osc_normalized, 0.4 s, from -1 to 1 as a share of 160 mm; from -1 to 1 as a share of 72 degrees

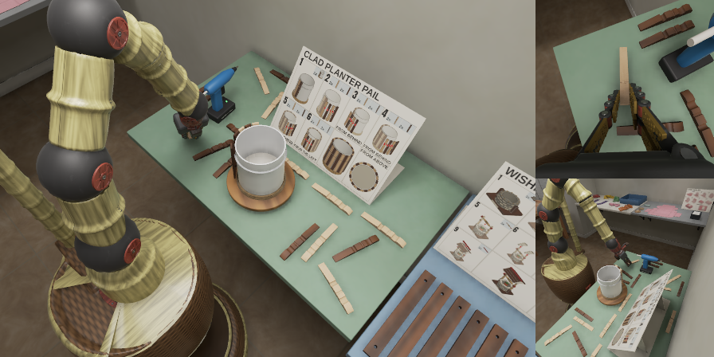R 435 273 43, 15 44 -88, 94 -34 -1, 19. Base. Camera 23 -472 1001, 40 38 -83, 69 -72 0

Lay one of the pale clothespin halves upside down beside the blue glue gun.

[0.007, 0.011, -0.071, -0.168, 0.056, 0.005, 0.73, 0.000, 0.000, 0.000]
